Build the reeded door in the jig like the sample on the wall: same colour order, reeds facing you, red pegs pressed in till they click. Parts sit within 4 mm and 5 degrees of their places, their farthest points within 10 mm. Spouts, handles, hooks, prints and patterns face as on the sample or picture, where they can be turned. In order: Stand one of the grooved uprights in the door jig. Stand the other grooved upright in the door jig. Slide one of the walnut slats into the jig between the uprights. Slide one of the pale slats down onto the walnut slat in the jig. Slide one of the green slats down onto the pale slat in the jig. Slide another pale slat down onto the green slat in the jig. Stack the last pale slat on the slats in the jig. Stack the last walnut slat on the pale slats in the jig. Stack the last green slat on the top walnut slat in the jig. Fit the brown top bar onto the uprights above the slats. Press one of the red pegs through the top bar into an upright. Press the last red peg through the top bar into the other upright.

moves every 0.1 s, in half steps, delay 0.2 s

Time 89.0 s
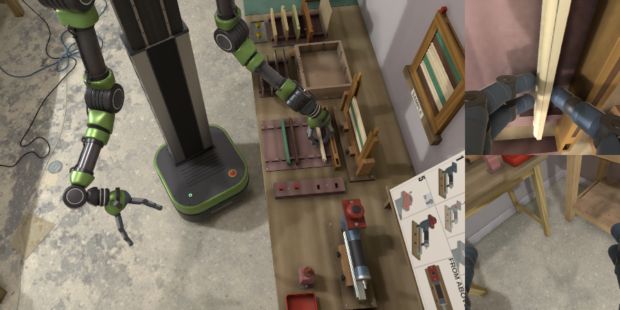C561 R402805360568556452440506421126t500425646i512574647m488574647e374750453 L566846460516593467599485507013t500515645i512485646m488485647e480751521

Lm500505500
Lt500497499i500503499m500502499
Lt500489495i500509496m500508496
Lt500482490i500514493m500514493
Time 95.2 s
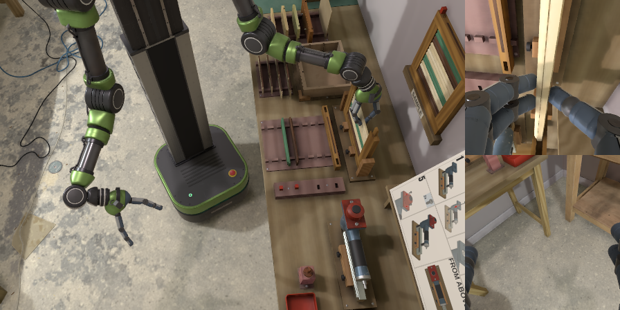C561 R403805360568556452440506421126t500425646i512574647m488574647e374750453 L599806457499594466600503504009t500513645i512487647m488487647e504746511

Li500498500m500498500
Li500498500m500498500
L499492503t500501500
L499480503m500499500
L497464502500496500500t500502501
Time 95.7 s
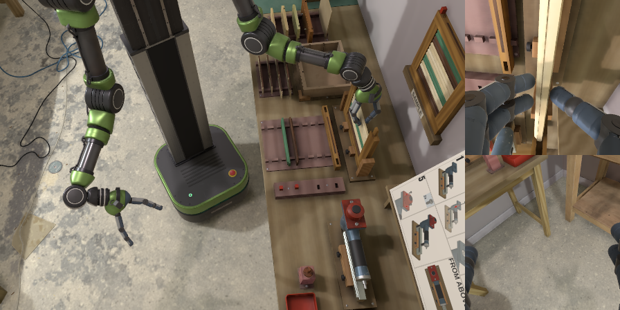C561 R403805360568556452440506421126t500425646i512574647m488574647e374750453 L599806457499594466600503504015t500516645i512484647m488484646e504746511

L490450503501490502500
L479452503503478505500
L467468502505462509500
L454492503508446514500
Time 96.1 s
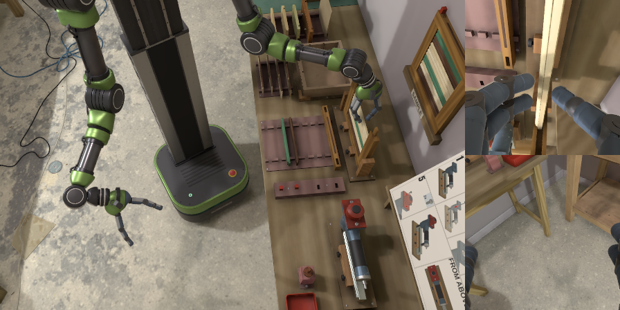C561 R403805360568556452440506421126t500425646i512574647m488574647e374750453 L599800458499594466600503507017t500518646i512484647m488484647e503746511

L447508504509436516500
L446518505508430518500
L446522505507428521500
L446526505507428521500
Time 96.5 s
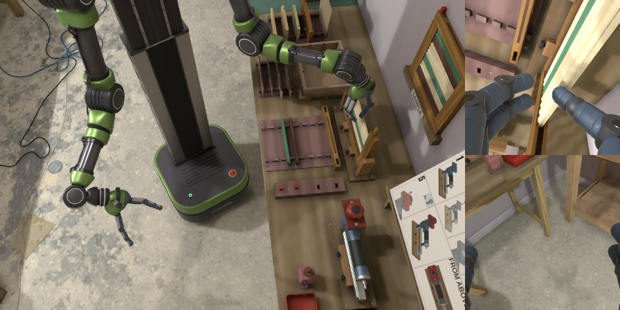C561 R403805360568556452439506421126t500425646i512574647m488574647e374750453 L592799458502595470593510536018t500518646i512484647m488483647e499747511

L446528505505428522500
L447532504505428522500
L448534506504428523500
L450538505504430523500
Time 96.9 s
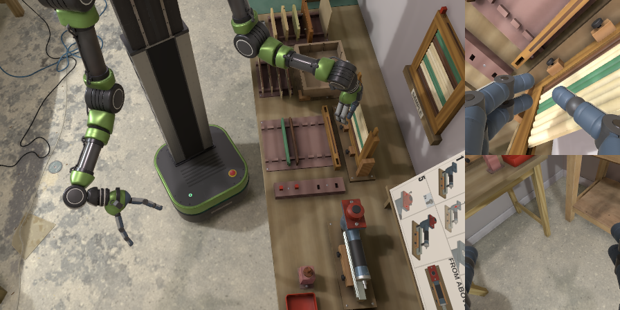C561 R403805360568556452440506421126t500425646i512574647m488574647e374750453 L583803458502596474569518570018t500518646i512483647m488483647e498748509

L450538505502430524500
L453542506500430525500
L453546506498430526500
L455550505497430527500
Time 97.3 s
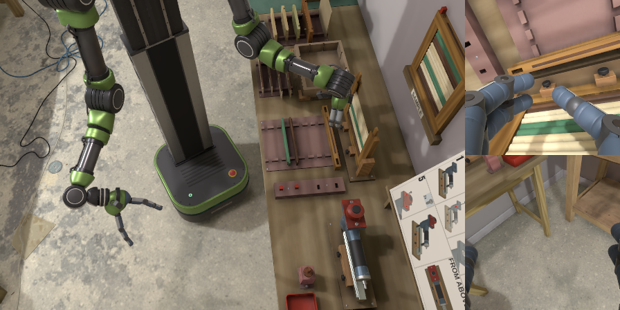C561 R403805360568556452440506421126t500425646i512574647m488574647e374750453 L574810459499597475533523591018t500518646i512483647m488483647e499747507

L456554506497432527500
L457554505494432526500
L458552507494430526500
L456548506494430526500
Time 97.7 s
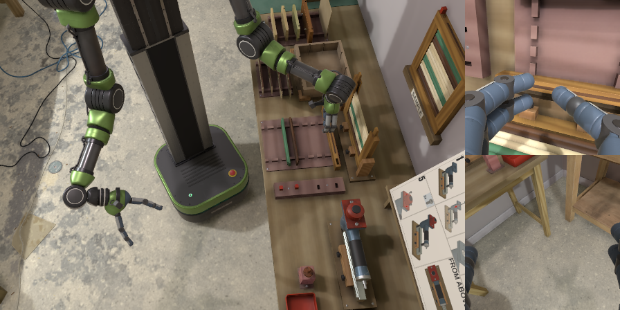C561 R403805360568556452440506421126t500425646i512574647m488574647e374750453 L567818459495596472491527596018t500518646i512483647m488483647e500746506

L454544507496430525500
L453538510496430525500
L453534510496430525500
L451528511497430527500
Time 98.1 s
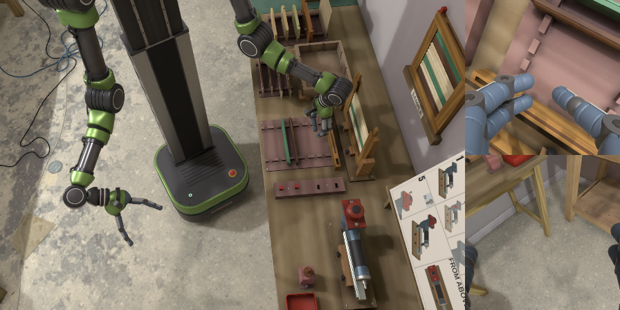C561 R403805360568556452440506421126t500425646i512574647m488574647e374750453 L560826460494594467451526583018t500518646i512483647m488483647e501746507

L451524511497430527500
L451518511497430527500
L452514513497432527500
L452510513498432529500
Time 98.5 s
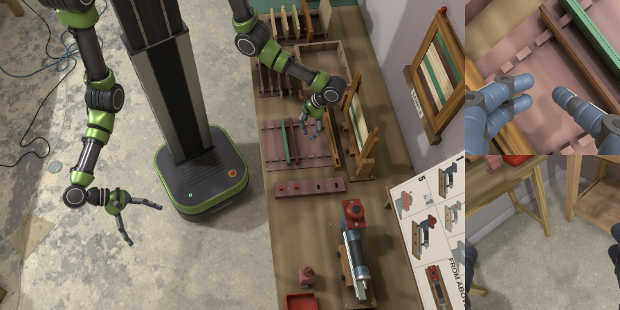C561 R403805360568556452440506421126t500425646i512574647m488574647e374750453 L552831461494593463419518556018t500518646i512483647m488483647e498748511

L450506514496432530500
L453510515494436531500
L458518514492440527500
L466528512494454522500
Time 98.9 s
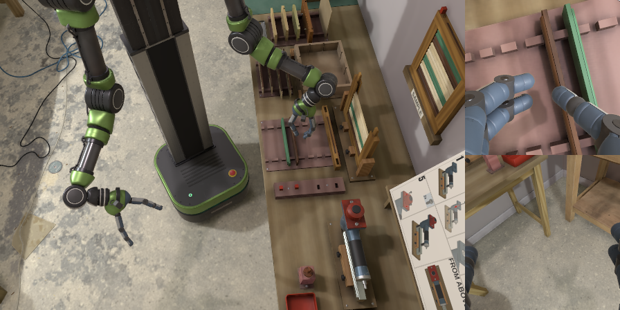C561 R403805360568556452440506421126t500425646i512574647m488574647e374750453 L544833462495591459402504520018t500518646i512483647m488483647e492750515

L477534508496470514500
L489528504498484508500
L497518502
hold
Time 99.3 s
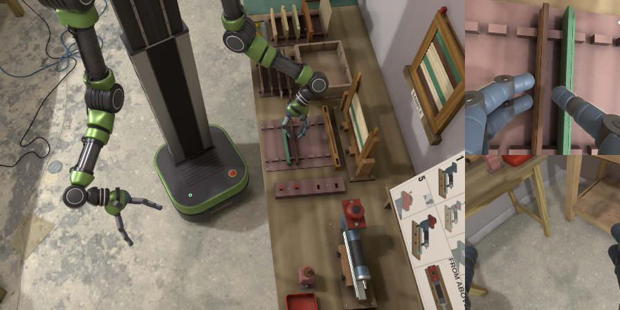C561 R402805360568556452440506421126t500425646i512574647m488574647e374750453 L539837464495589455400492496018t500518646i512483647m488483647e487751519

hold
hold
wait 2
L498508501499500498500t500499500
L498518501t500496498i500503499m500503499
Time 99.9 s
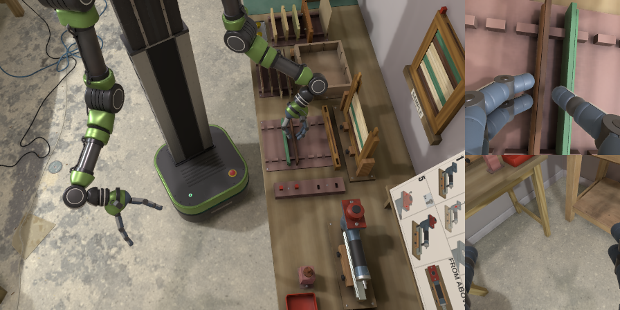C561 R403805360568556452440506421126t500425646i512574647m488574647e374750453 L539839464495589454401491494018t500518646i512483647m488483647e488751519

L500528500498500497500t500498500i500502500m500502500
L500532500t500497499i500502499m500502499
L500530500t500495498i500504499m500504499
L498524501t500500501i500500501m500500501
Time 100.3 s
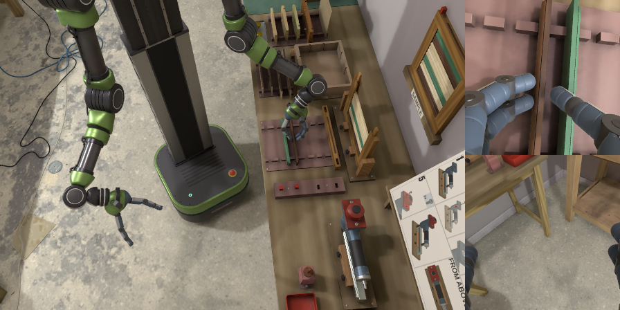C561 R403805360568556452440506421126t500425646i512574647m488574647e374750453 L538841464496589454401492494014t500516645i512485646m488485646e489750518

L499514503t500502501i500499501m500499501
Lt500501500i500499500m500501500
Lt500501500i500499500m500500499
Lm500499500
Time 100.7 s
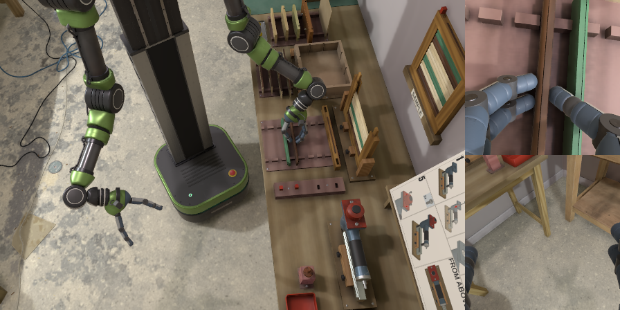C561 R403805360568556452440506421126t500425646i512574647m488574647e374750453 L539846464496589454400493494012t500515645i512486647m488485647e491750517

Lm500499500
hold
hold
Lt500499500i500501500m500501500
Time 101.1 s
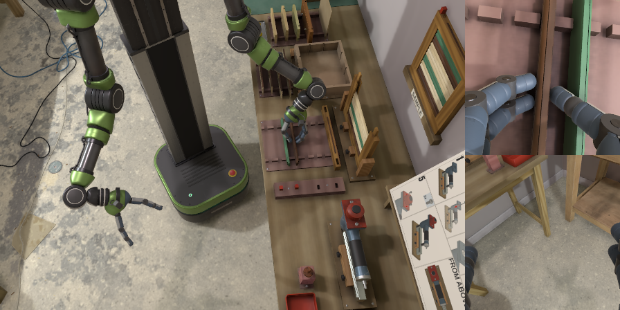C561 R403805360568556452440506421126t500425646i512574647m488574647e374750453 L539846464496589454400493494013t500516645i512485646m488485646e492750517

Lt500496500i500505500m500504500
hold
Lt500496500i500505500m500505500
Lt500496498i500504498m500504498
L498500501t500488494i500509495m500509496
Lt500481490i500515493m500515493
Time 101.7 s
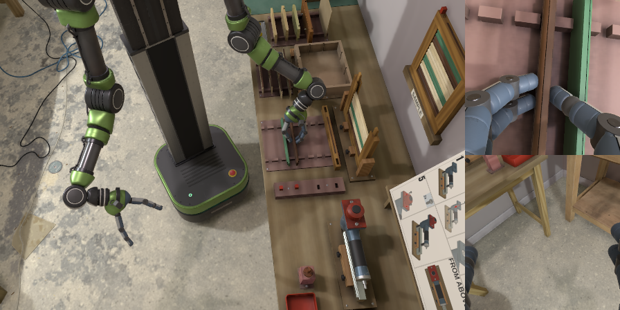C561 R403805360568556452440506421126t500425646i512574647m488574647e374750453 L539846464496589454400493494009t500513646i512488647m488487647e491750517

L498490501t500481490i500516493m500515493
L499478503t500482491m500516493
L501460502502502499500
L505444502501506497500
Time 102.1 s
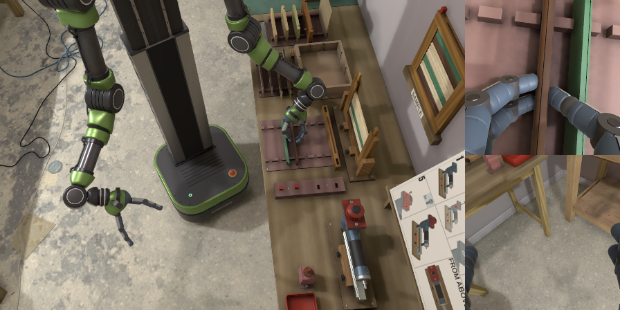C561 R403805360568556452440506421126t500425646i512574647m488574647e374750453 L539846464496589454400493494006t500511644i512488646m488488646e491750517

L511442499501520493500
L519452497498536488500
L524468494497550481500
L527484492496560480500
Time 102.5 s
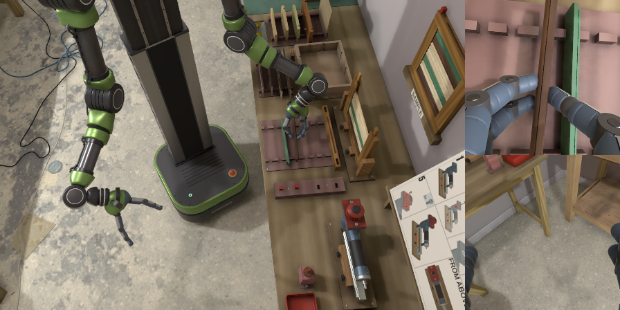C561 R402805360568556452440506421126t500425646i512574647m488574647e374750453 L540837464496589454400495499006t500511644i512488646m488488646e488751519

L527492492493566479500
L530492492491568480500
L531490494492568482500
L531488494490568483500
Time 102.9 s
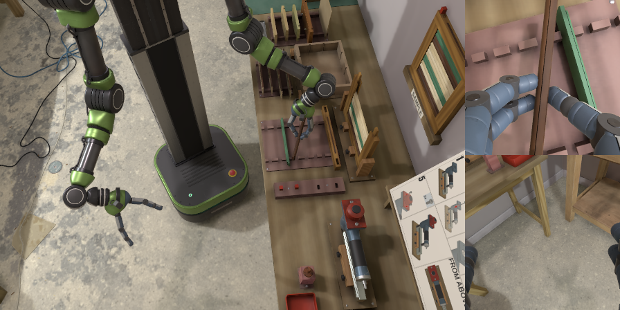C561 R403805360568556452440506421126t500425646i512574647m488574647e374750453 L544835462491588454406507532006t500511644i512488646m488488646e493749516

L531486494491568484500
L531482494490570485500
L532478496490570487500
L532476496489570488500
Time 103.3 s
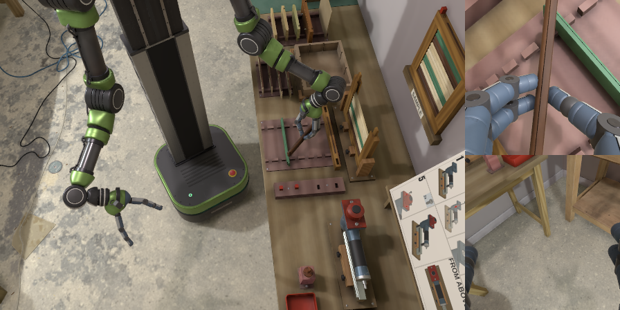C561 R403805360568556452440506421126t500425646i512574647m488574647e374750453 L549833461482587455426518565006t500511644i512488646m488488646e501747511

L535472497490570490500
L536466498491570491500
L536460498493572492500
L536454498493572492500
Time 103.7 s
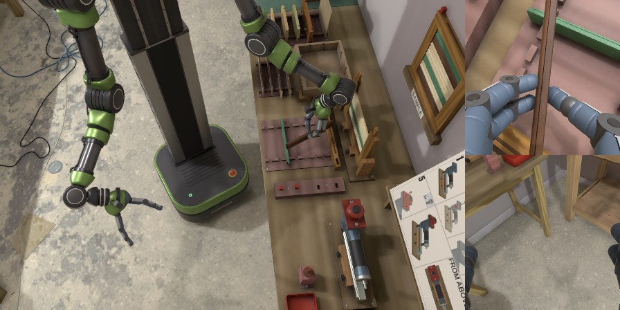C561 R403805360568556452440506421126t500425646i512574647m488574647e374750453 L554829460470586459458527587006t500511644i512488646m488488646e507744507

L537448500496572493500
L538442502498570492500
L540436503501570490500
L542430502503570489500
